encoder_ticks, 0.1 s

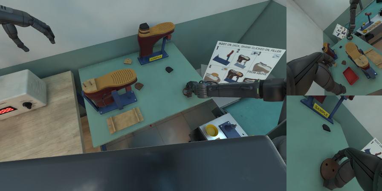R joints 71 60 -120 99 12 -42 105, 483 -334 12, 1 0 -100, 97 -23 1, 58, tips 12 3 104, 20 73 105, 5 73 105, -8 34 55, -18 33 49. L joints -36 113 43 99 134 -64 -45, 481 301 410, 0 0 -100, -45 89 0, 66, tips 13 0 105, 18 -79 105, 3 -79 105, -10 -79 102, -23 -79 90. Torso joints 859. Base. Head -5 61. Camera 119 -6 661, 48 -5 -87, -10 -100 0
2852,2731,679,3169,2190,1573,3241,58,12,3,104,20,73,105,5,73,105,-8,34,55,-18,33,49,1639,3334,2540,3171,3572,1320,1540,66,13,0,105,18,-79,105,3,-79,105,-10,-79,102,-23,-79,90,859,0,0,2048,1986,2739

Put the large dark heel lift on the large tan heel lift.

2851,2730,679,3168,2189,1574,3241,42,13,24,103,19,63,105,5,64,104,-8,34,53,-17,33,48,1639,3335,2540,3170,3573,1320,1540,67,13,1,105,18,-79,105,3,-79,105,-11,-79,102,-24,-80,90,859,0,0,2048,1986,2739
